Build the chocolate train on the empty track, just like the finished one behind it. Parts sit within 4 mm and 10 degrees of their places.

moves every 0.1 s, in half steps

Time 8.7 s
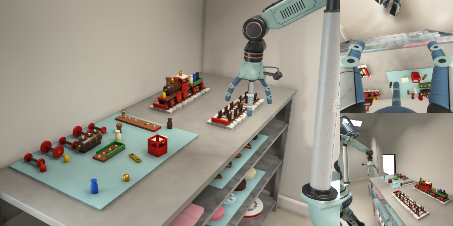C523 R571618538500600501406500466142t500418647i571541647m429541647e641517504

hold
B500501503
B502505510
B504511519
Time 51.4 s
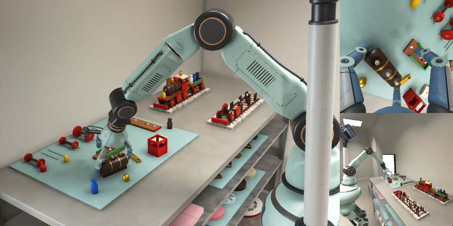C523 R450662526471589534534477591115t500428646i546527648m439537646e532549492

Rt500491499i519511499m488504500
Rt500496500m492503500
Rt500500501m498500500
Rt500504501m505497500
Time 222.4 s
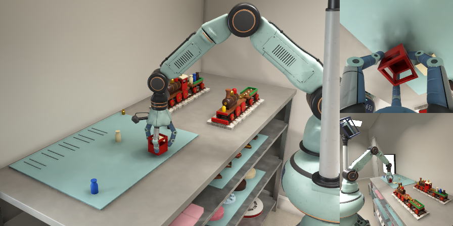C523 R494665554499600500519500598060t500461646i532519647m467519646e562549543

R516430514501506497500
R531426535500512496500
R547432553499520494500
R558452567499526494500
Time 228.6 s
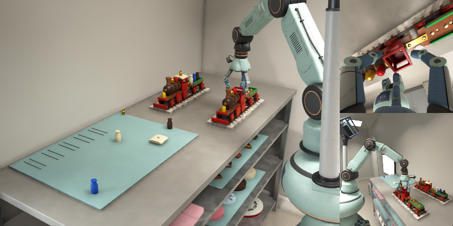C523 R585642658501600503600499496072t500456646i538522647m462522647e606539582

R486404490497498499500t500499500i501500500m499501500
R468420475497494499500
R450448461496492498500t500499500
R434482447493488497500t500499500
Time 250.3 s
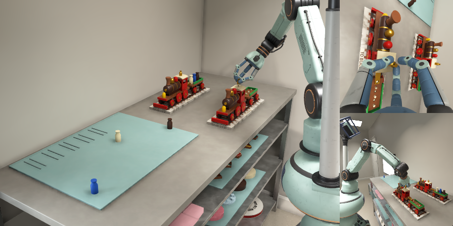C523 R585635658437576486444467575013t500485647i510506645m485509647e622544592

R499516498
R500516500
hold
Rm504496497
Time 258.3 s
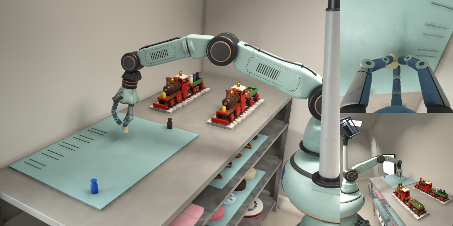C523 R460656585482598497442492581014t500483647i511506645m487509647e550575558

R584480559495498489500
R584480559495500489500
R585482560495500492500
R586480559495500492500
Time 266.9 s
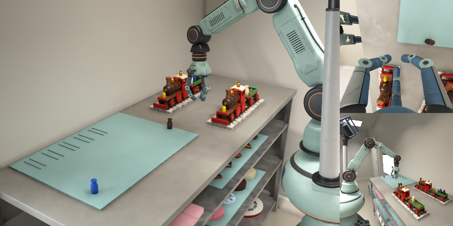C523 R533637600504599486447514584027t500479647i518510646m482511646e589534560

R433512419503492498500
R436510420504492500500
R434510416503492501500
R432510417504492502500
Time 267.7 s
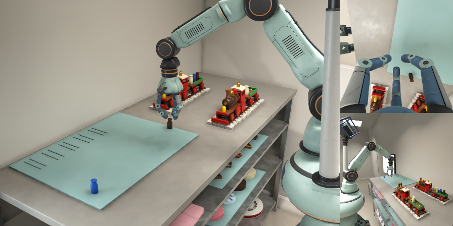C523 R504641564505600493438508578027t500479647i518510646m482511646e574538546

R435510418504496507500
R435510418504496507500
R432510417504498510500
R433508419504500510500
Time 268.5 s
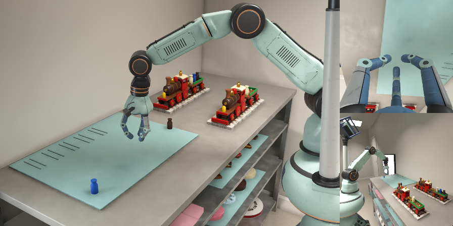C523 R474645528492600500437495577027t500479647i518510646m482511646e560550530

R432510417500504514500
R433510419498504515500
R435510418498504515500
R437508421499506517500
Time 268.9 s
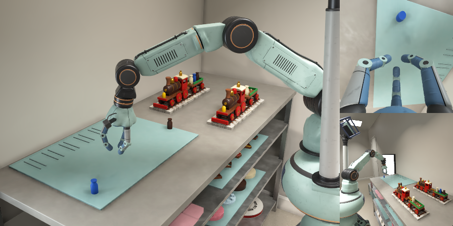C523 R459647510482598500440489579027t500479647i518510646m482511646e553559521

R436508420497508518500
R439510425494506518500
R450522439495506515500
R463534455497504511500
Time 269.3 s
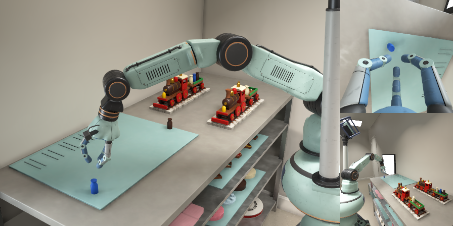C523 R446650494470595498446484582027t500479647i518510646m482511646e548570513

R478538476498502508500
R492532491
R500518500
hold
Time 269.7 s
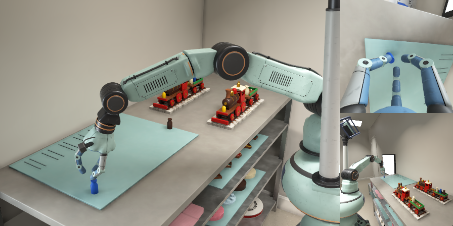C523 R443656490467594498447483583027t500479647i518510646m482511646e546575511

hold
hold
hold
R498508501
R498518501
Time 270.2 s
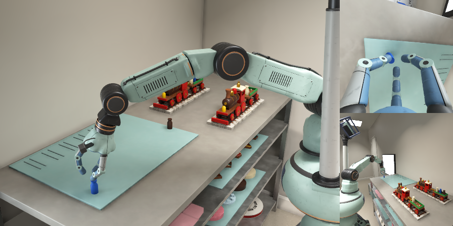C523 R443658491467594498447483583027t500479647i518510646m482511646e546575511

R498526501
R500526500t500505500i496498500m504498500
R501524502500502500500
R500520500t500505500i496498500m504498500
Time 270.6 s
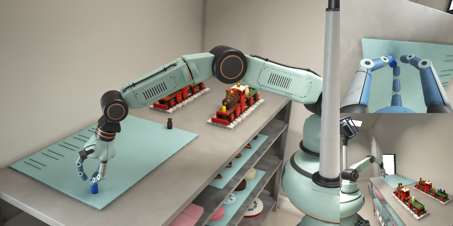C523 R443663491467594498448483583020t500482647i516509646m484510647e545577511

R500512500t500499500i496498500m499500500
Rt500502499i499499499m502498499
Rt500503498i497498498m504497498
Rt500504498
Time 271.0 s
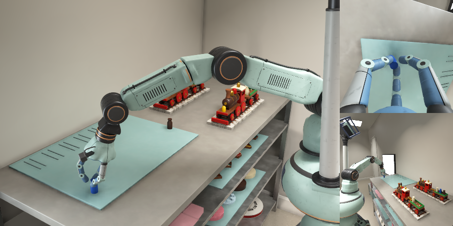C523 R443664491467594498448483583016t500484646i513507645m485509646e544578511

Rt500503499
Rm503497499
hold
hold
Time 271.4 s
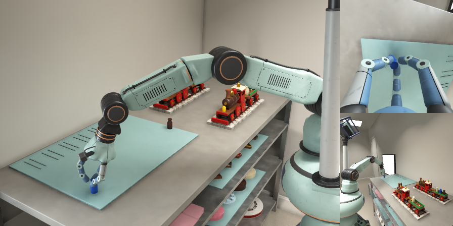C523 R443664491467594498448483583015t500484646i512507645m486509646e544578511

hold
hold
hold
R500486500
R501470502
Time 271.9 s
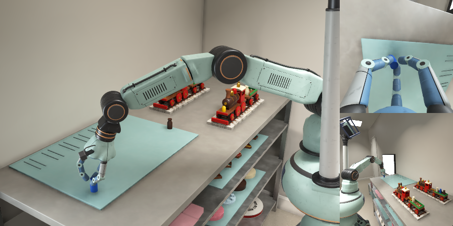C523 R443662491467594498448483583015t500484646i512507645m486509646e545578511

R506448506502498499500
R514434515502498496500
R529432536502496492500
R545440557503494486500
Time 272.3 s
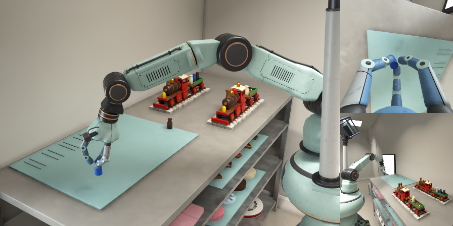C523 R448648497471596499445484582015t500484646i512507645m486509646e548569513

R556456571503492482500m502496498
R562476577503492482500
R564486580503492482500
R565488582500494481500
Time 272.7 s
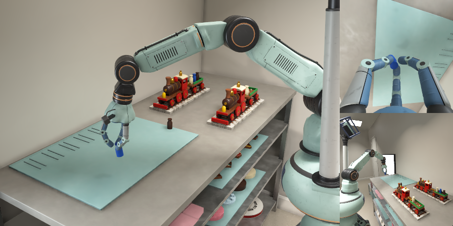C523 R462643514483599499438490578015t500484646i512506645m486509646e554557522

R564488580498494482500
R565488582499494484500
R565486582498496485500
R564488580498498485500
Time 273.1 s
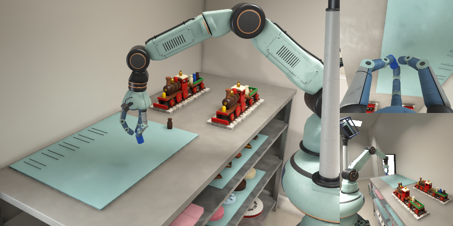C523 R477640532494600497435499576015t500484646i512506645m486509646e561549531

R562488581496498486500
R562488581496498486500
R565488582494498487500
R564488580494500490500
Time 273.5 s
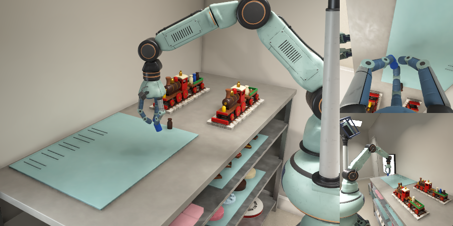C523 R491638549504600493434508575015t500484646i512506645m486509646e567543540

R564486580494500490500
R565486582494502490500
R565488582493502493500
R564488580491504494500
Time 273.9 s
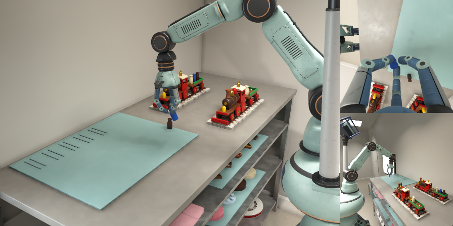C523 R506635567509599487436516575015t500484646i512506645m486509646e574539548

R565486582492504495500
R565488582493504497500
R565488582492506498500
R565488582492506498500
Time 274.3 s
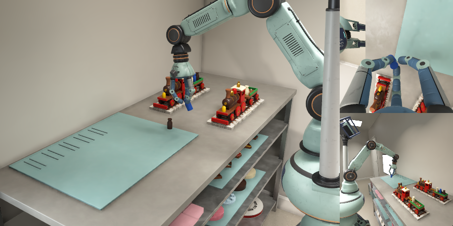C523 R520632585510598480439522576015t500484646i512506645m486509646e581537555

R565486582493506500500
R565486582492506503500
R564486580493508504500
R564486580493508504500
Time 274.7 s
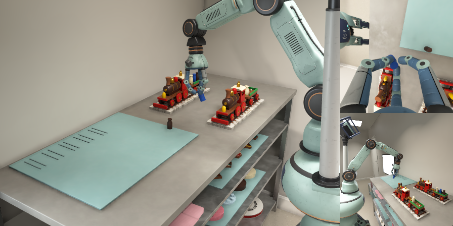C523 R535629603506596474443525578015t500484646i512506645m486509646e588536563

R565488582496506505500
R567488581496506505500
R567486581497506507500
R567486581498506508500
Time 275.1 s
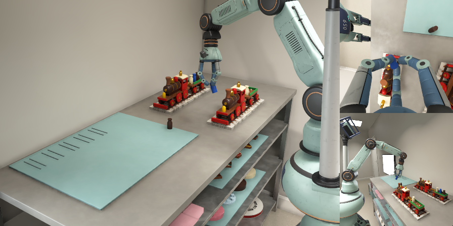C523 R549626621500596470445525580015t500484646i512506645m486509646e594537571

R564488580499506510500
R566488579500504512500
R567486581502502511500
R566488579504502510500
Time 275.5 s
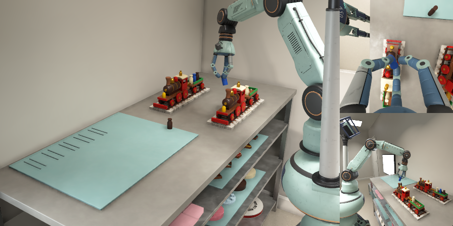C523 R564623638491595470446520581015t500484646i512506645m486509646e601539579

R564488580505502511500
R567486581506500513500
R566486579508498514500
R565488578510498513500
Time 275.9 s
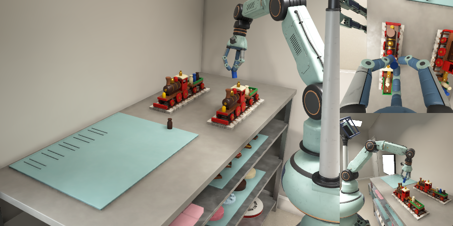C523 R578620656481595475444511582015t500484646i512506645m486509646e608544588

R566486579512496511500
R566486579512494511500
R566490579515494512500
R566496579518494510500
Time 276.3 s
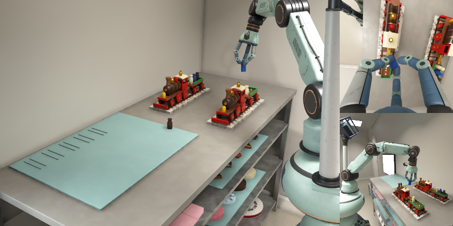C523 R592617674474595483440498580015t500484646i512506645m486509646e617551597

R561512575520492509500
R554536568518492510500
R541564550514494508500
R526586531511496503500
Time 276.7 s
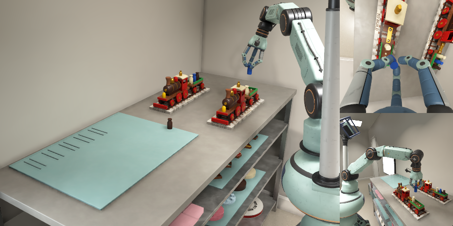C523 R603627687469595492436485575015t500484646i512506645m486509646e624560605

R513588513
R505578504
R500560500
R500538500
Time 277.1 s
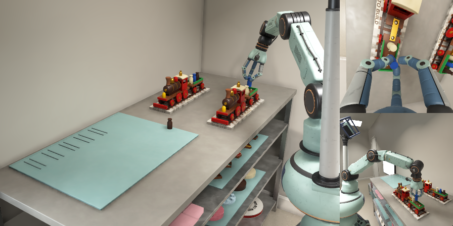C523 R604643689469595494436484575015t500484646i512506645m486509646e624565608

R500518500
hold
hold
hold
hold
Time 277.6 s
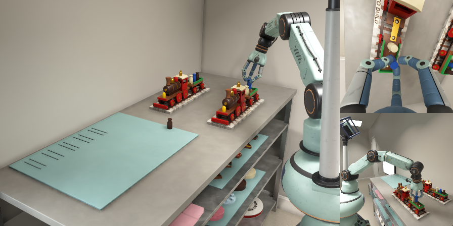C523 R604644689469595494436484575015t500484646i512506645m486509646e624565608

R499506498503500501500
R501514497504500500500
R502518499504500500500
R500518500
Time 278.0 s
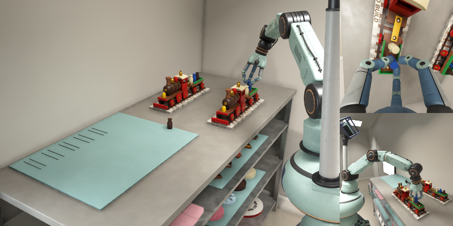C523 R604647688469595496436482574015t500484646i512506645m486509646e624564607

R500518500
R500516500
R500510500
hold
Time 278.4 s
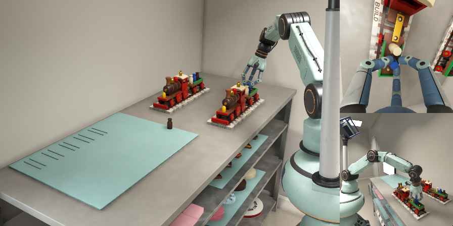C523 R604650688469595496436482574015t500484646i512506645m486509646e624565608

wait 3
Rt500501499m501498499
Rt500499500m501500500
Rt500498500i502501500m498501500
Rt500496500i504502500m496502500
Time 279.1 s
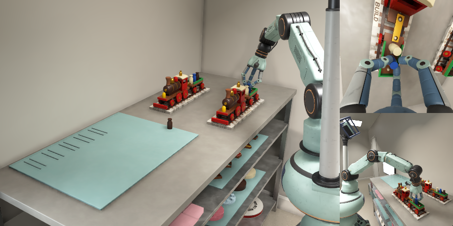C523 R604650688469595496436482574017t500482646i512507645m485510646e624565608

Rt500496500m496502500
Ri503502500
Rt500498500i503502501
Ri504502501m499500500
Ri503502501m499500500
Ri503502501
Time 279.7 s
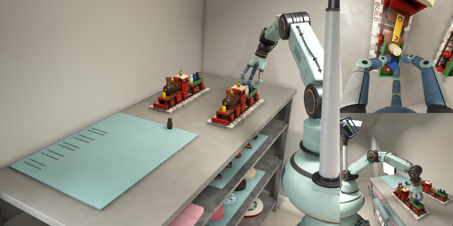C523 R604650688469595496436482574028t500478646i519511646m481511646e624565608

hold
Ri501501501
Rt500499501
R500492500
R500480500
R499460498
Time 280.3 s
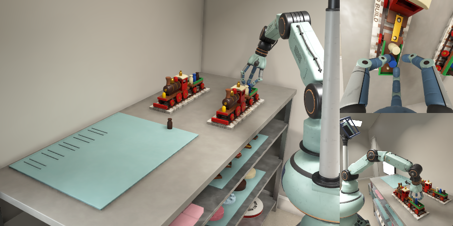C523 R604647688469595496436482574029t500477647i520511647m481511646e624564607

R496440498
R486428490497502499500t500503499i498499499m501499499
R471426476493504497500t500504499i496498499m503498499
R451442462490504492500t500502499i499499499m501499500
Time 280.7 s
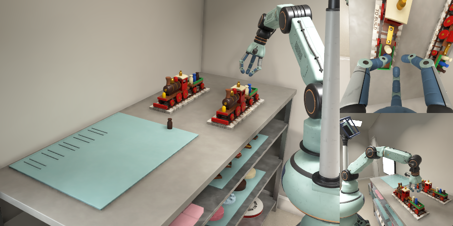C523 R600632685471595495437485576025t500480646i517510646m482510646e622558603

R431470449488506489500t500502499i497498499m503498499
R421496441488508489500t500501500i499499501m501499501
R422514438490506487500t500502499i498499499m502499499
R422522438490506487500t500502500
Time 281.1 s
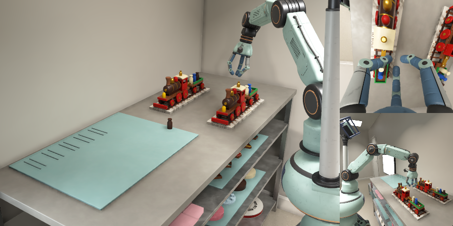C523 R583632671479597488440497580021t500481645i516509645m484509645e613551597

R420524439493504488500t500501500i499499500m501500500
R420524439495502489500i498499500m502499500
R419524437495502489500
R419524437497502488500i500500501m500500501
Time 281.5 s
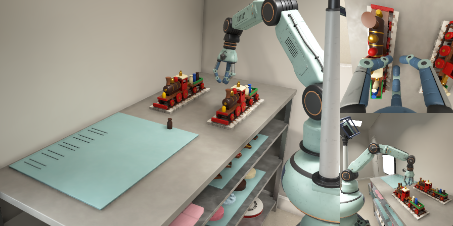C523 R565637658488598485442505581018t500482646i514508645m486508645e603549591

R420524439500502488500t500499501i502501501m498501501
R422524438501502490500
R422522438502500492500
R420522439502500492500
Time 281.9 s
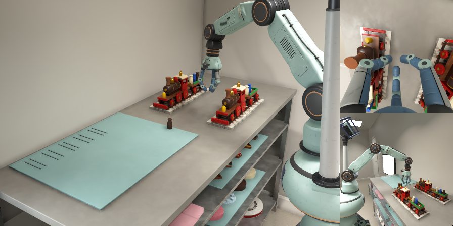C523 R548642644495599486443509582021t500481647i516509646m484509646e593548584

R423524440503500493500
R422524438506500494500
R422522438507498496500
R422522438507498496500
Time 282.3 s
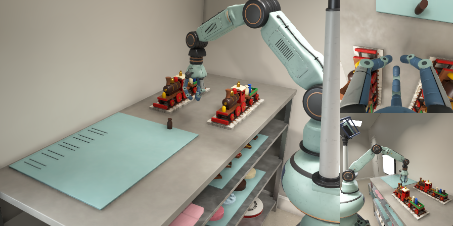C523 R531648631500600491443508582021t500481647i516509646m484509646e583549578

R422524438508500497500
R422524438509500499500
R424522439507500500500
R428520441508500502500
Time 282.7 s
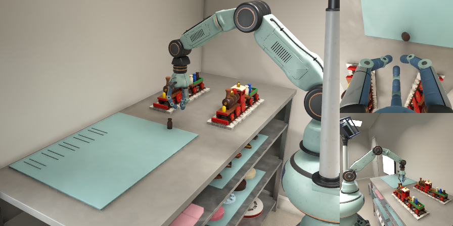C523 R513653617501600497443503582021t500481647i516509646m484509646e574551572

R437518452508500502500
R455518465
R473520479502500503500
R488516491
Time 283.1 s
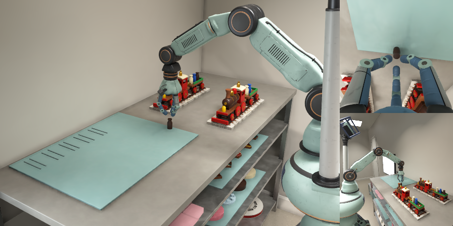C523 R504657610500600501443499582021t500481647i516509646m484509646e569554568

hold
R499500498500500500500
R500500500
hold
hold
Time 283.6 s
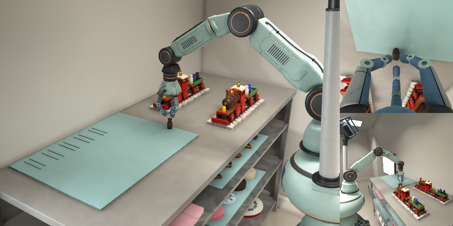C523 R504657610500600501443499582021t500481647i516509646m484509646e568554567

hold
R500508500
R500516500
R501524502
R501528502t500505500i496498500m504498500
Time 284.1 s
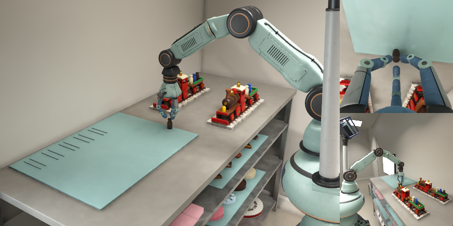C523 R504661610500600501443499582021t500481647i516509646m484509646e568556568

R500526500
R502520499t500505500
R500510500t500501499i499499499m501499499
Rt500503498i496498497m504498497
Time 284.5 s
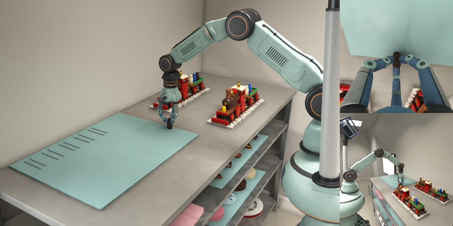C523 R504665610500600501443499582015t500486647i514508647m486508647e566558569

R500500500i497498498m503498498
Rt500503499i496498499m504498499
hold
hold
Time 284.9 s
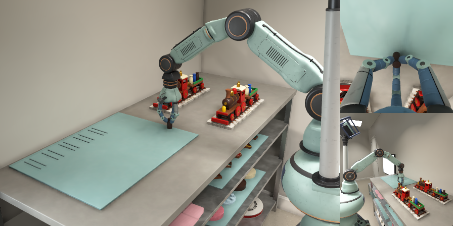C523 R504665610500600501443499582013t500486646i513507646m487507646e566558569

hold
hold
R501486502
R506470506499500498500
